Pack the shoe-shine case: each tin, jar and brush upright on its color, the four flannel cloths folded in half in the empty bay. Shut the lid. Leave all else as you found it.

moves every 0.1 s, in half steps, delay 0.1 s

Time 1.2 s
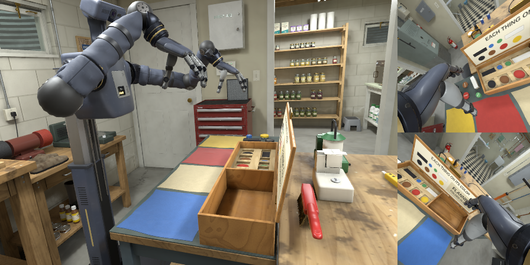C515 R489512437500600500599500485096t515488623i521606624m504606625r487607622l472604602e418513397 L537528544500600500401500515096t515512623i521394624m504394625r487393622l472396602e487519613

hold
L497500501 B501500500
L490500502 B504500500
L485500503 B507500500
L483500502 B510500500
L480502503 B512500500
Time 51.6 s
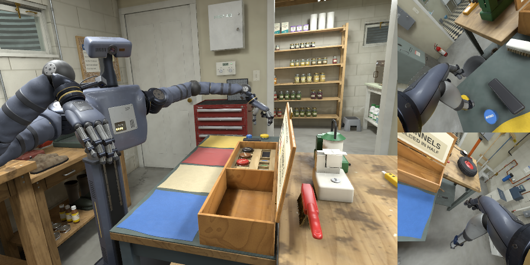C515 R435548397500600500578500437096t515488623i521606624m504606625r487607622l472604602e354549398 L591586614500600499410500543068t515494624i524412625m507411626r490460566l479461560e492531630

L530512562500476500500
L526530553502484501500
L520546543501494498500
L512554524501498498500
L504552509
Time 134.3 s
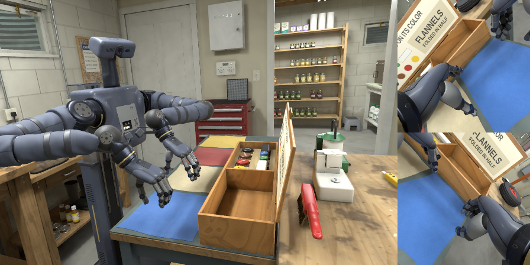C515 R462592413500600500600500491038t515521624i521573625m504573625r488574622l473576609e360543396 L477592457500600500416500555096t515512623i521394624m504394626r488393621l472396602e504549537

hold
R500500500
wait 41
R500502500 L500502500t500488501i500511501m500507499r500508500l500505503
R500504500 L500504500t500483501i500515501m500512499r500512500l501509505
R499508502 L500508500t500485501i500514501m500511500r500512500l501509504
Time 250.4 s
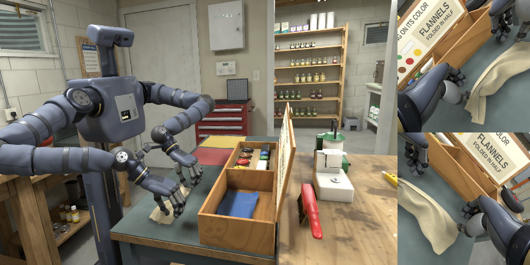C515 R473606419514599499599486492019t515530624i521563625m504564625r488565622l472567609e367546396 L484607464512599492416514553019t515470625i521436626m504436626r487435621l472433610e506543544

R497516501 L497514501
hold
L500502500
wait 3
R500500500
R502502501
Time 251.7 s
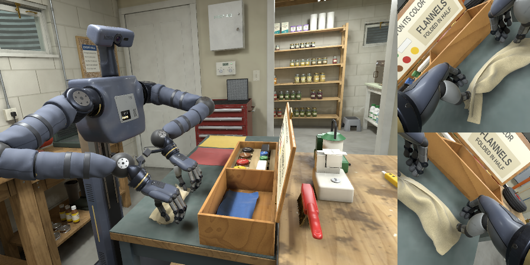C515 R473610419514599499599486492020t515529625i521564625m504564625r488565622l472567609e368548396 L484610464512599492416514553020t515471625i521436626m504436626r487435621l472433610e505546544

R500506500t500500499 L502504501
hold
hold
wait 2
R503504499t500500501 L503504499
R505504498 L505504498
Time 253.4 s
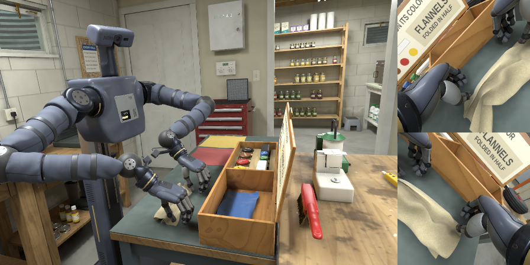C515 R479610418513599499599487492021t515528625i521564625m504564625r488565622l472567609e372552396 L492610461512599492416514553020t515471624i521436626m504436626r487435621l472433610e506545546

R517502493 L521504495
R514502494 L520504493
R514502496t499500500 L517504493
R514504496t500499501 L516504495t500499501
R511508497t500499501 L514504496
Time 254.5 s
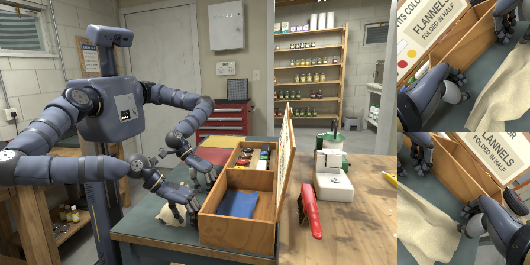C515 R484610416514599499599486492021t515528624i521564625m504564625r488565622l472567609e377555397 L498611459512599492416514553020t515470625i521436626m504436626r487435621l472433610e507545547

hold
Rt500503500 Lt499498499
R502510496t500493501i500510500m500509500r500509500l500509500 L503500499
R501506498t500492500 L501494498501498503500
R500500500501500503500t500491500 L498482499503498504500t500501501
R496492500t500491500i500502500 L496472500504496505500t500502501
R495486502500500504500t500492500 L490466502503494506500
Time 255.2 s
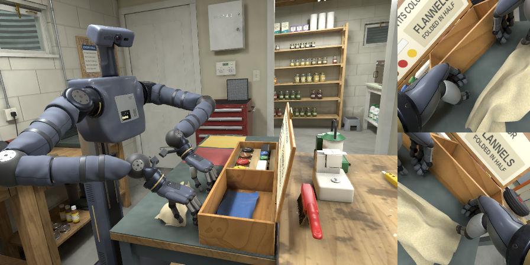C515 R485610416512599499599488492036t515522624i521573625m504573625r487574622l472575609e377554397 L498608460510599494415512552018t514469624i521436626m504436626r487435621l472433610e507544547

R492480502501500507500t500498500 L486464504503494506500
R491484504501498507500t500502500 L480470507505494507500
R491490504501498507500 L470482509e498488490
R492496502501500507500 L462492511503496504500e496492486
R496498500 L461496513504496505500
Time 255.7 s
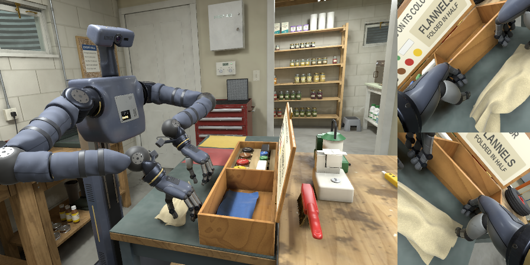C515 R482607417506600500600494493039t515520624i521573625m504573625r487574622l472575609e378552396 L492601461505600497412506548019t514470625i521436626m504436626r487435621l472433610e507540544

R495502502501500503500 L464504512503498504500
R490508506502500505500 L469516511503498504500
R490512506501500507500 L478524507
R495516502 L489528503
R498514499 L497526501
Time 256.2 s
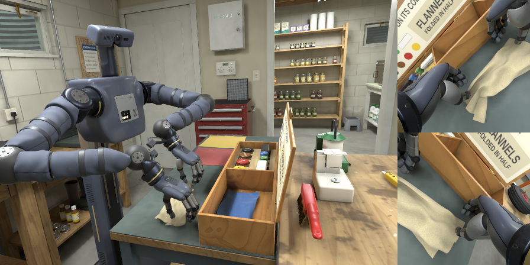C515 R480608418501600500600499493038t515520624i521573625m504573625r487574622l472575609e378553396 L484605464502600500411502546019t514470625i521436626m504436626r487435621l472433610e505544543

R500510500 L500518500499500502500
R502506501 L500510500
L502504501
hold
hold
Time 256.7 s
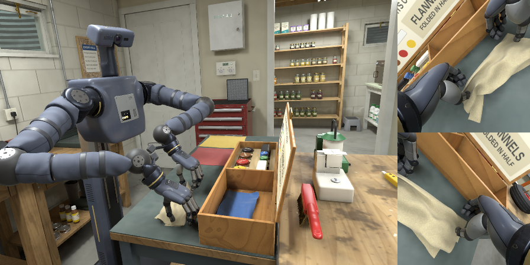C515 R480610417501600500600499493038t515520624i521573625m504573625r487574622l472575609e378553396 L484608464501600499411501546019t514470625i521436626m504436626r487435621l472433610e505546543

Lt501494500i500506500m500506500r500505500l500506500
hold
Li500506500m500506500r500505500l500506500
Lt500495500i500506500m500506500r500505500l500507499
Lt500495500i500506500m500506500r500505500l500506500
Lt500495500i500507500m500506500r500505500l501506500
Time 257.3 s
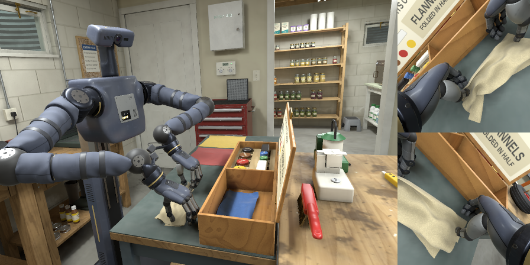C515 R480610417501600500600499493038t515520624i521573625m504573625r487574622l472575609e378553396 L484608464501600499411501546003t515462625i521444626m504445626r487443622l472443609e505546543

Lt500494499i500507499m500506499r500505500l501505500
Lt500493499i500508498m500506499r500505500l500506500
Lm500506499r500505500l500505500
Lt501485495i499510496m501504498r500506500
Lt502471488i498517493m501507496
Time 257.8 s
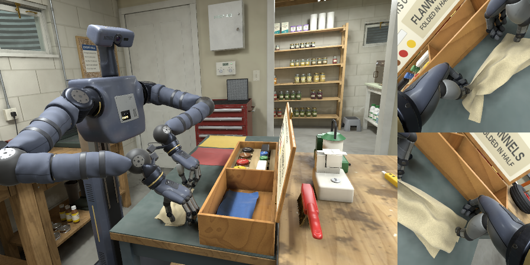C515 R480610417501600500600499493038t515520624i521573625m504573625r487574622l472575609e378553396 L484608464501600499411501546000t516461626i522448626m504450626r487450622l472450610e505546543

Lt504461480i497523489m501510494
hold
hold
hold
Li498525488
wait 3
R500502500
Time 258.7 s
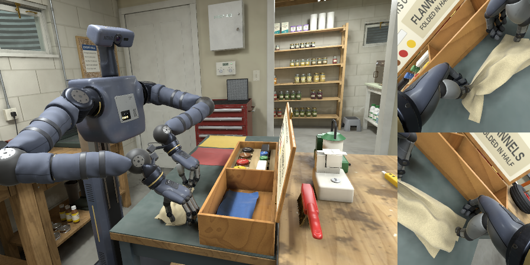C515 R480610417501600500600499493038t515520624i521573625m504573625r487574622l472575609e378553396 L484608464501600499411501546000t516459625i521447627m502452625r487453622l472451610e505546543

R500504500
R500506500
R500506500
R500506500
Rt500501500
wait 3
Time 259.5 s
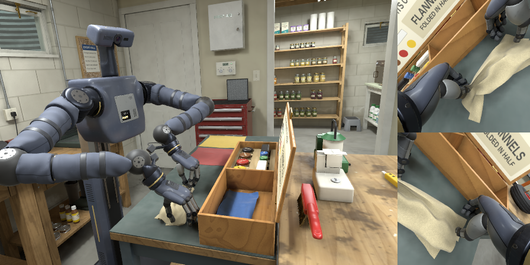C515 R480611417501600500600499493039t515520624i521573625m504573625r487574622l472575609e378554396 L484608464501600499411501546000t516459625i521447627m502452625r487453622l472451610e505546543

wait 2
R498506499t500505500i500496500m500495500r500494500l500495500
hold
R497506501499500497500i500495500m500495500r500494500
Rt500505500i500495500m500495500r500494500l500495500
R498506499t500505500m500495500r500494500l500495500
Rt501505500i500495500m500495500r500494500l500495500
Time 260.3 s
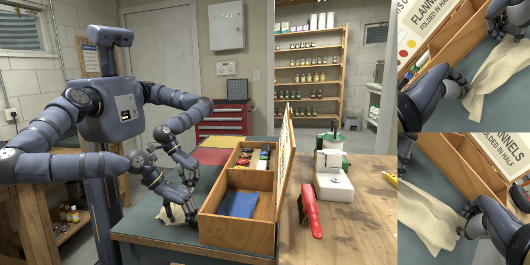C515 R479611418502600500600498493030t514522625i521567625m504566626r487566622l472569609e378553396 L484608464501600499411501546000t516459625i521447627m502452625r487453622l472451610e505546543

R498506499t500506500i500495500m500494500r500494500l500495500
R498506499499500497500t500507500i500495500m500494500r500494500l500494500
Rt500507500i500495500m500494500r500494500l500494500
Rt501503499i500495500m500494499r500494500l500494500
R499506497i500495500m500494499r500494500l500494500
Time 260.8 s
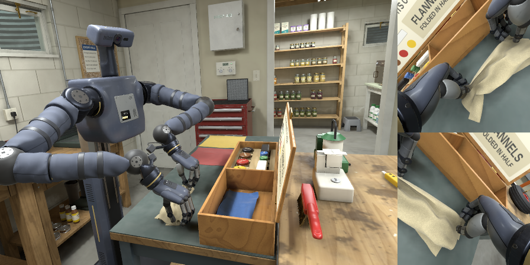C515 R479611418503600499600497493019t514525625i521560625m504559626r487557622l472560609e377553396 L484608464501600499411501546000t516459625i521447627m502452625r487453622l472451610e505546543

Ri500495500m500494499r500494499l501494500
R498506499i500495500m500495500r500494499l501494500
Rt500502500i500494500m500495500r500495500l501494500
R498504499i500494499m500495500
Ri500493498m500494499
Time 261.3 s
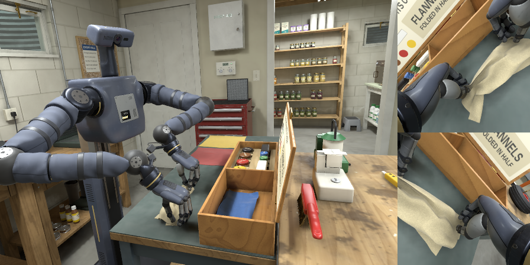C515 R479611418503600499600497493011t515526624i521553626m504551626r487548622l473551610e377553396 L484608464501600499411501546000t516459625i521447627m502452625r487453622l472451610e505546543

Rt501516497i499492497m500496498
Rt503529491i499488495m501494496
R500506500t504539484i498484492m501493495
Ri498485492m501493496
Rt504526488
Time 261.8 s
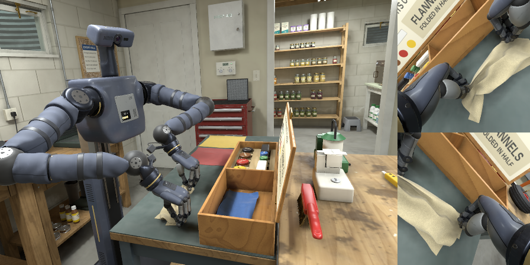C515 R479611418503600499600497493000t515541621i522546624m505544622r487547622l473549610e376553396 L484608464501600499411501546000t516459625i521447627m502452625r487453622l472451610e505546543

Ri497483491
Rm498494498
Rt504526487i497482491
R500498500m499494497
R500496500t505525487
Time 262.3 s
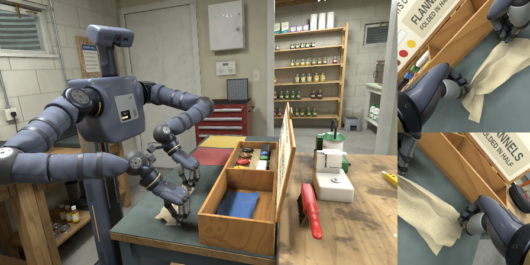C515 R478611418503600499600497493000t514543621i521547625m504543623r487547622l473549610e376553396 L484608464501600499411501546000t516459625i521447627m502452625r487453622l472451610e505546543

R500492500t505526487i497481490
R500486500502500501500m500494497
R500486500
hold
R499498502499500502500m500494496
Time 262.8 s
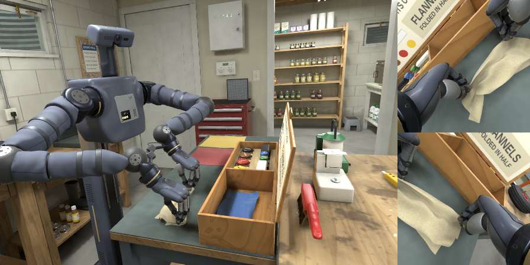C515 R478609418503600500600497493000t515543622i522548625m505543624r487547622l473549610e376552396 L484608464501600499411501546000t516459625i521447627m502452625r487453622l472451610e505546543

hold
Rt504524487i498485492m500498497r500504500l500503500
Rt503518491i498489494m500501499l499504500
R500498500t502511494i500497498m499506501r500507500l499507500
R497496501t500491500i502511501m498518503r499516501l498514501
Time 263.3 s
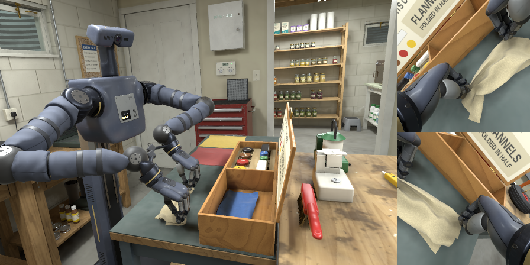C515 R478609418502600500600498493000t515545621i520551625m504546624r487551622l472553609e376552396 L484608464501600499411501546000t516459625i521447627m502452625r487453622l472451610e505546543

R495494502t499471503i502527502m498526503r500525501l499524501
R494494503501500503500t499466503i502527501m499526502r500525500l500522500
R493492505t500476502i500520500m501515500
R491488504501500503500i499508499m501511499l502508499
R489486503t500498500l501504499
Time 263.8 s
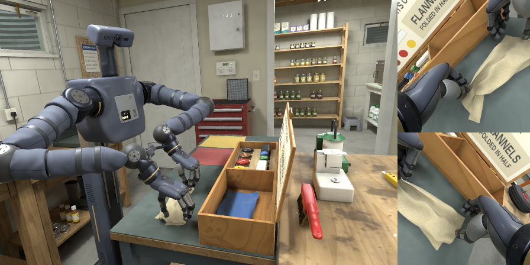C515 R476606419500600500600500493050t514513623i522580626m503576626r487580622l472580610e375550395 L484608464501600499411501546000t516459625i521447627m502452625r487453622l472451610e505546543

R488486505499500502500
R488490505500500504500t500501501m500501500
R488494505i499499499
R491502504501500503500t501502501m501499500
R494512503t501501500
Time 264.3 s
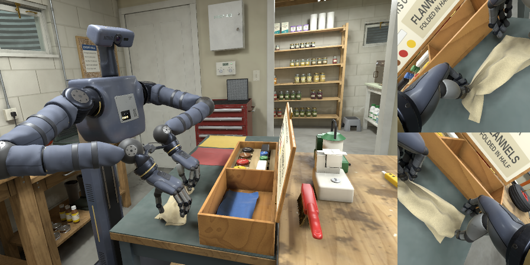C515 R473604420498600500600502493051t514513624i521580626m504580626r487580622l472582609e374548395 L484608464501600499411501546000t516459625i521447626m502452625r487453622l472451610e505546543

R497516501
R500518500
R500516500
R499514502
R502510501
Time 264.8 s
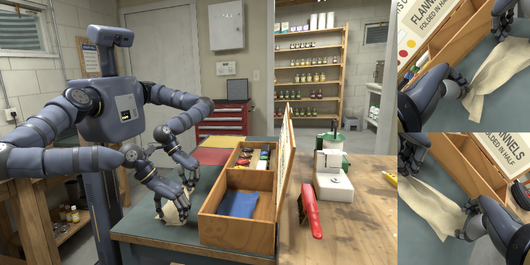C515 R473609420497600501600503493050t515514624i521580625m504579625r487580622l472582609e374550395 L484608464501600499411501546000t516459625i521447626m502452625r487453622l472451610e505546543

R502506501
R500504500
hold
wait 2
R500502500
R500504500
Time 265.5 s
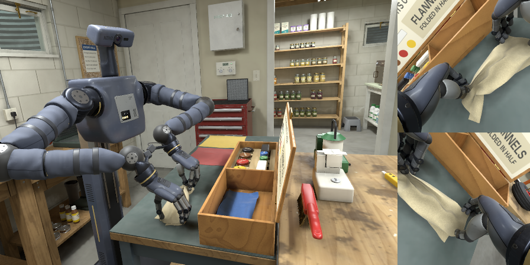C515 R473610420498600500600502493050t515514624i521580625m504579625r487580622l472582609e374550396 L484608464501600499411501546000t516459625i521447626m502452625r487453622l472451610e505546543

R499506502
R499506502
R500506500t500499501
R500506500
hold
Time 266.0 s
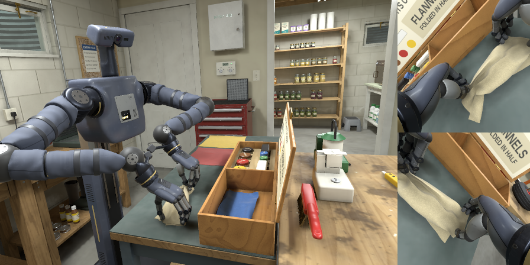C515 R473611420498600500600502493050t515514625i521579625m504579625r487580622l472582609e374551396 L484608464501600499411501546000t516459625i521447626m502452625r487453622l472451610e505546543

R498506499
hold
hold
Rm499500500
Rt500500499
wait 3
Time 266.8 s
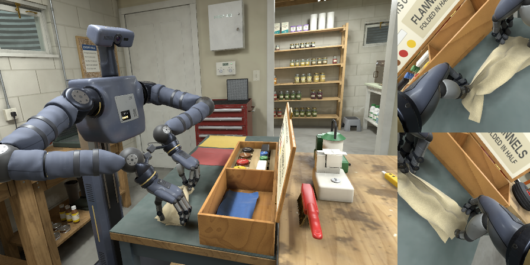C515 R473611420498600500600502493050t515514624i521579625m504579625r487580622l472582609e374551396 L484608464501600499411501546000t516459625i521447626m502452625r487453622l472451610e505546543

R498506499t500506500i500494500m500495500r500494499l500494500
R496506500t500512500i500488500m500489500r500487499l500488500
Rt500512500l500488500
R493506501t500502500i500499500m500500501r500496500l500497500
R490506502t501515497i500491498m500497499r500497500l500497500
R488506501t503527491i500483496m500493498r500497500l500497500
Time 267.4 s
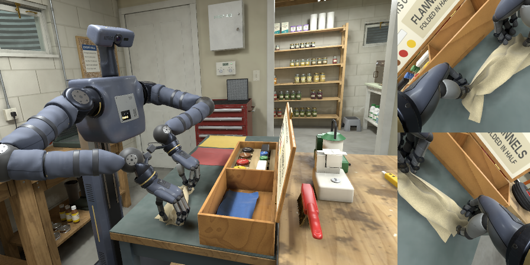C515 R472611420498600500600502493034t515524624i521573626m504573625r487569621l472571609e373550396 L484608464501600499411501546000t516459625i521447626m502452625r487453622l472451610e505546543

R491506500t504533487i500479494m501489497
R493506501t503522491m501489498r500496500l500497500
R493504501t501509496i499491497r500496500l500496500
R491504500t500504500i499493499m500496500r500496500
R491506500t499499501i500495499m500498500r500497500l501496500
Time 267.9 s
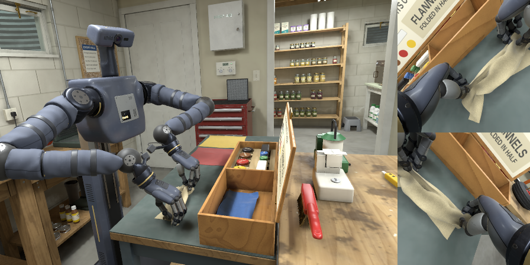C515 R471611420498600500600502493002t517546618i521561623m505564623r487564621l472566609e372550396 L484608464501600499411501546000t516459625i521447626m502452625r487453622l472451610e505546543

Rt499496503i500496500m500498501r500497500l501497500
Rt499495502i500497500r500497500l500497500
Rt499494502i500498500m499500501
Rt500495502m499499501r500498500l500498500
Rt500496502i500500501
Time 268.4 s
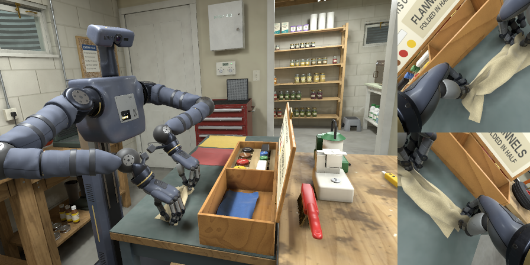C515 R470611420498600500600502493009t515538622i521560624m504563624r487559621l472561609e372549396 L484608464501600499411501546000t516459625i521447626m502452625r487453622l472451610e505546543

Rt500496501i500501501m500500501
Rr500499500l500499500
R500500500500500500500t500502500i500498500m500498500r500498500l500498500
R498500499t501514496i500492498m500495499
R498498499501502503500t503526489i500486495m500492497l500499500
R500496500t504529486i499483493m500491497r500499500l500499500
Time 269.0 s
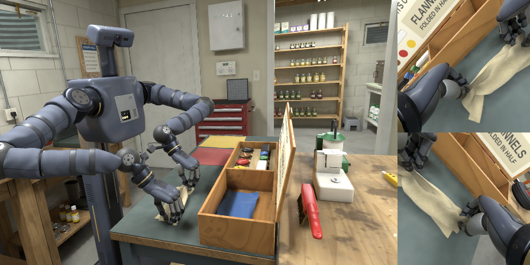C515 R470611420498600500600502493005t516540623i521558625m504561625r487556621l472558609e372549396 L484608464501600499411501546000t516459625i521447626m502452625r487453622l472451610e505546543

R502496501499500502500m501491497r500499500l500499500
hold
R500498500t504524488i500482493m501492497r500498500l500498500
Rt504524487i500481492
Rt504525487m500491496r500498500
Ri500480492l500499500
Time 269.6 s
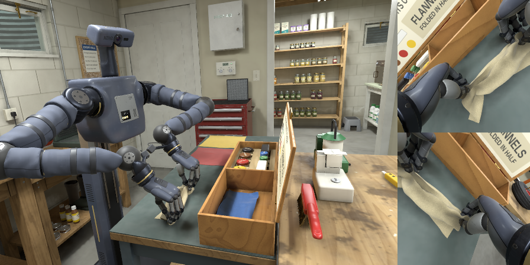C515 R470610421497600500600503492000t515544621i519559625m505559625r487554622l472556609e372549396 L484608464501600499411501546000t516459625i521447626m502452625r487453622l472451610e505546543

hold
Rr500499500 L500500500
Rr500498500l500499500
Rt502526486m500490496
R500500500
R500496500 L500496500
R500492500501500498500 L500492500
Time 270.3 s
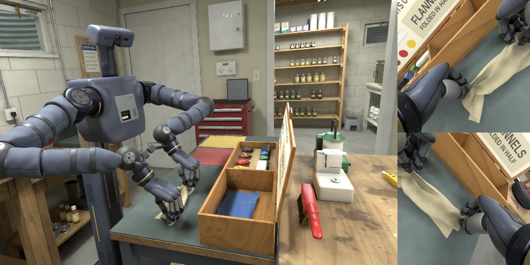C515 R470610420497600500600503492000t517543622i523558626m504558625r487552622l472554609e372549395 L484608464501600499411501546000t516459625i521447626m502452625r487453622l472451610e505546543

R500486500i497480492 L500488500500502500500
R499480502499500497500 L500484500
R499476502 L501478498498502499500
R500474500499500497500i497480491l501499500 L501476498
R500472500 L500476500501504498500
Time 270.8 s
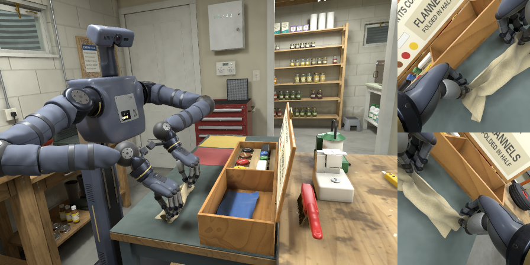C515 R470605420499600500600501492000t517543622i523558626m504558625r487552622l472554609e371546395 L484603464502600499412502547000t516459625i521447626m502452625r487453622l472451610e506543543

R500472500500500496500 L500476500
R500472500t502527486 L501476498498502499500
R500474500501500498500 L501476498498502499500
R500476500501500498500 L500480500500502500500
R500480500499500497500m501490496 L500484500500502500500
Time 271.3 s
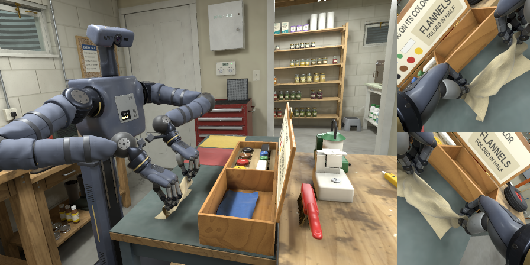C515 R470597420502600500600498492000t518543622i524558626m504558625r487552622l473553609e369543395 L485597463503600498413503549000t516459625i521447626m502452625r487453622l472451610e507540544

R500486500 L501488498e503484499
R500490500 L501492498e501490498
Rr500499500 L500496500e502494501
Le500498500
hold
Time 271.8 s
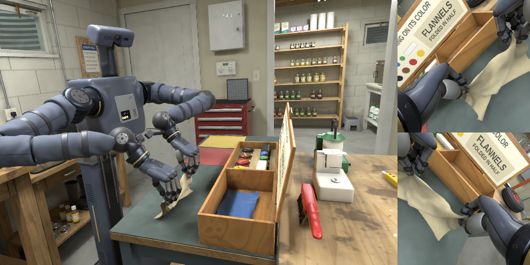C515 R470595420503600500600497492000t518543622i524558626m505558625r487552622l473553609e369542395 L485595463503600498413503550000t516459625i521447626m502452625r487453622l472451610e507538544

hold
hold
hold
R502492501501500498500 L500492500500502500500
R502484501 L503484499
R503474499 L505474498499502497500
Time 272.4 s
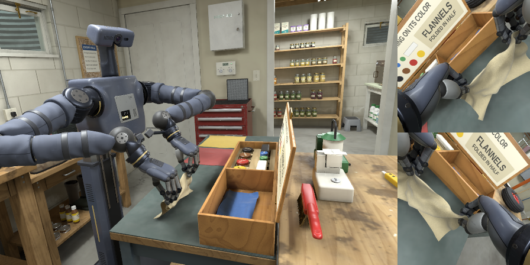C515 R471593420504600500600496492000t518543622i524558626m505558625r487551622l473553609e369542394 L485593463503600498414503551000t516459625i521447626m502452625r487453622l472451610e507537544

R505466498 L507466499499502497500
R510454498499498497500 L510456498498504499500
R513448498 L513450498498504499500
R516448495501500498500 L515448497499504497500
R521450495501502498500 L517448493499504497500e505466507
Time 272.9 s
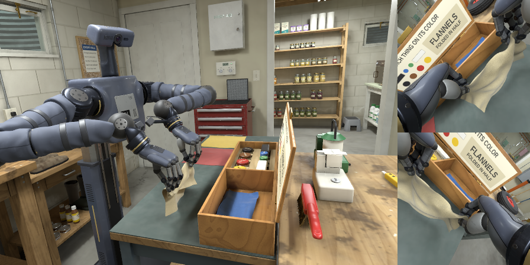C515 R474581419506600500600494493000t518543622i524558626m505558625r487551622l473553609e371540394 L488581462505600497416506553000t516459625i521447626m502452625r487453622l472451610e508531546

R524452493499502497500 L523450492499502497500e504464505
R525454491499502497500 L527454492499502497500
R527454492500502496500 L530454491497502496500
R530454491498504495500 L530454491
R526460494 L525460491497500496500
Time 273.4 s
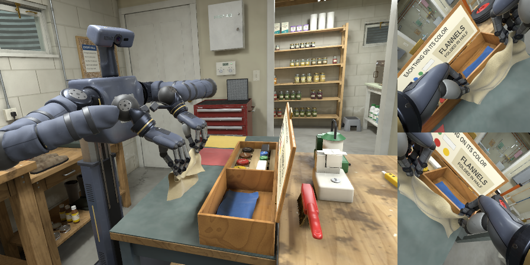C515 R480569417509600500599491491000t518543622i524558626m505558625r487551622l473553609e377542393 L495569460507600496417508555000t516459625i521447626m502452625r487453622l472451610e509524547

R522468493499502497500 L520468493
R514476494 L514478494
R509484496 L511484497498502499500
R505492498501500498500
hold
